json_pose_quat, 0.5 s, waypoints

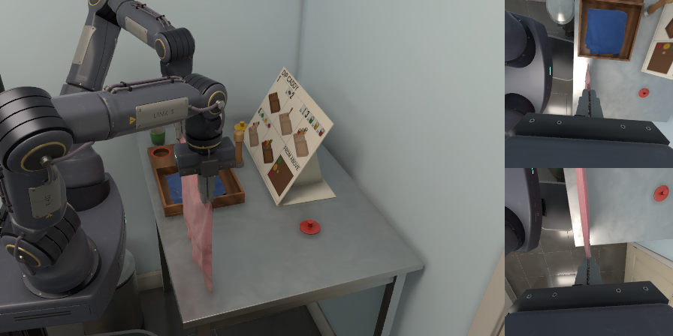R 377 -164 303, 0 0 -100, 99 15 0, 2. L 339 102 303, 0 0 -100, 99 15 0, 2. Base. Camera 323 -946 900, 15 81 -56, 98 -17 2
{"right": {"position": [0.377, -0.164, 0.303], "rotation": [0.000, 0.653, 0.757, 0.001], "gripper": 0.002}, "left": {"position": [0.339, 0.102, 0.303], "rotation": [0.001, -0.654, -0.757, -0.001], "gripper": 0.002}, "base": [0.000, 0.000, 0.000]}

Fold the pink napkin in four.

{"right": {"position": [0.459, -0.151, 0.241], "rotation": [-0.001, 0.656, 0.754, -0.001]}, "left": {"position": [0.421, 0.113, 0.243], "rotation": [0.001, -0.654, -0.756, -0.001], "gripper": 0.000}}
